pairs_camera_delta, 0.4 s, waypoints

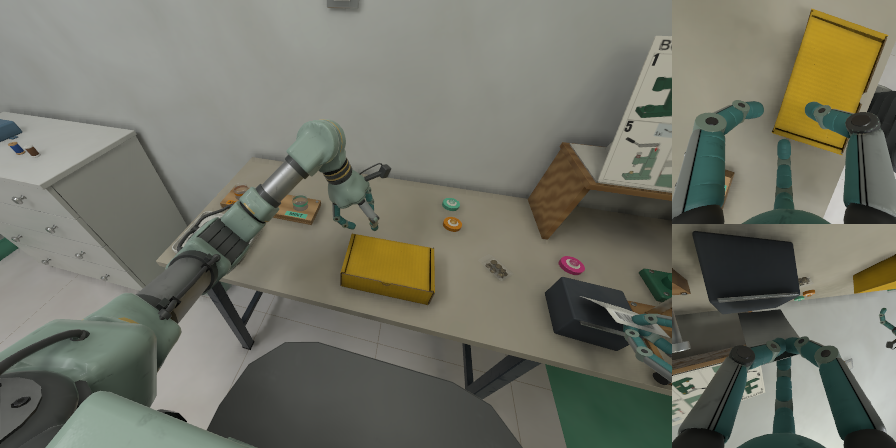R 527 180 462, -13 -39 91, -79 -52 -33, 0, tips 0 -4 146, 6 5 147, -9 5 145. L 72 -11 666, 43 62 66, 51 44 -74, 55, tips 0 36 146, 30 -17 147, -31 -18 147. Base. Head 16 45. Camera 596, 0 -71 -71

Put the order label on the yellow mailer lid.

R: position x=-147 y=-66 z=+27 rotation rx=+2.5 ry=-1.8 rz=-2.9 grip=+1 thumb thumb_x=+0 thumb_y=+9 thumb_z=-5 index index_x=-12 index_y=-8 index_z=-8 middle middle_x=+10 middle_y=-5 middle_z=-6 | L: position x=+0 y=+0 z=+1 rotation rx=+0.0 ry=+0.0 rz=+0.0 grip=-1 thumb thumb_x=+0 thumb_y=+0 thumb_z=+0 index index_x=+0 index_y=+0 index_z=+0 middle middle_x=+0 middle_y=+0 middle_z=+0 | base forward=+0 left=+0 turn_left=+0.0 | head pan=+0.1 tilt=+0.0
